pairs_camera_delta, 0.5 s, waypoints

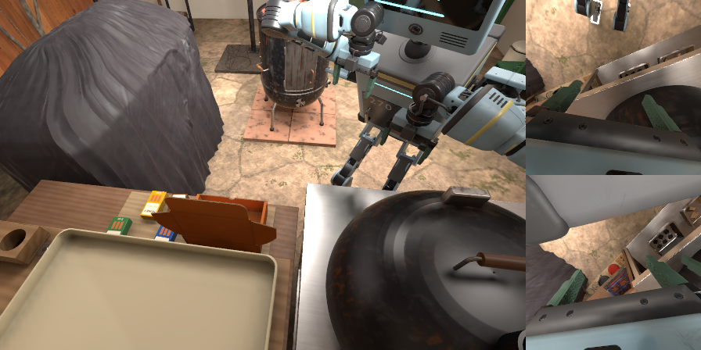R 294 -293 866, 5 62 78, 71 52 -47, 110. L 425 -76 795, 5 62 78, 71 53 -47, 110. Base. Camera 1642, -5 -62 -78

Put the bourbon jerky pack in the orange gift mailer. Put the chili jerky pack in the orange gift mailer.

R: position x=+0 y=+1 z=+0 | L: position x=+0 y=+1 z=+0 rotation rx=+0.0 ry=+0.0 rz=+0.0 | base forward=+52 left=-83 turn_left=+4.7
